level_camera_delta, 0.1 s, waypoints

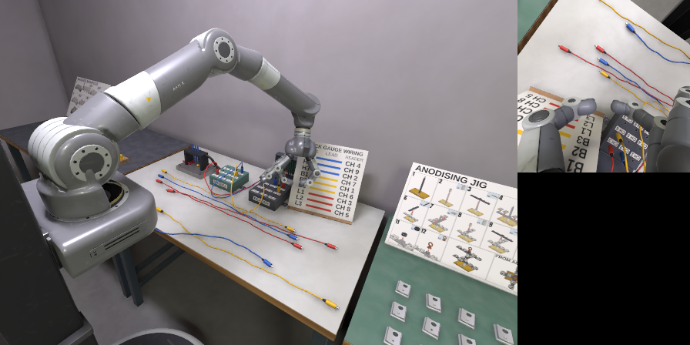R 159 511 835, -6 92 -38, -100 -5 4, 22, tips 0 -24 158, 30 123 159, 0 21 160, -30 124 157. Camera 667, 2 49 87, 100 -4 0

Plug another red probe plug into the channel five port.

R520504461492465499501t500500500i500502499m500500500r500500500
